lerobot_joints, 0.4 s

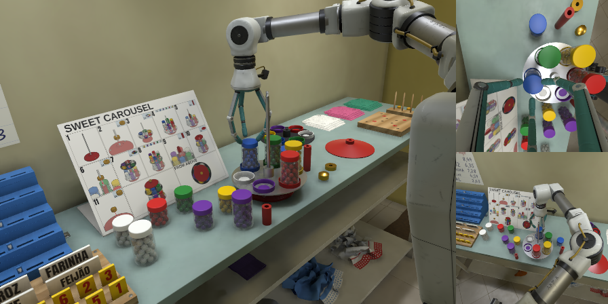R joints 114 38 -112 71 -73 85 58, 650 -214 148, 0 0 -100, -88 47 0, 49, tips 0 -30 199, 26 16 199, -27 16 200. Torso joints 287. Base. Camera -36 434 527, 70 -58 -41, -66 -75 -6
{"j1.pos": 113.6, "j2.pos": 38.2, "j3.pos": -112.2, "j4.pos": 71.5, "j5.pos": -73.1, "j6.pos": 85.0, "j7.pos": 58.0, "grip.pos": 28, "thumb_x.pos": 0.0, "thumb_y.pos": -30.2, "thumb_z.pos": 199.0, "index_x.pos": 25.8, "index_y.pos": 15.6, "index_z.pos": 199.4, "middle_x.pos": -27.3, "middle_y.pos": 16.1, "middle_z.pos": 199.7, "t1.pos": 287.1, "forward.pos": 0.0, "left.pos": 0.0, "turn_left.pos": 0.0}

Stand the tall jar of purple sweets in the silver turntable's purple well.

{"j1.pos": 111.6, "j2.pos": 24.5, "j3.pos": -109.9, "j4.pos": 56.9, "j5.pos": -70.7, "j6.pos": 87.5, "j7.pos": 57.5, "grip.pos": 38, "thumb_x.pos": 0.0, "thumb_y.pos": -39.2, "thumb_z.pos": 199.0, "index_x.pos": 33.8, "index_y.pos": 19.6, "index_z.pos": 199.4, "middle_x.pos": -34.3, "middle_y.pos": 20.1, "middle_z.pos": 199.7, "t1.pos": 287.1, "forward.pos": 0.1, "left.pos": 0.2, "turn_left.pos": 0.0}
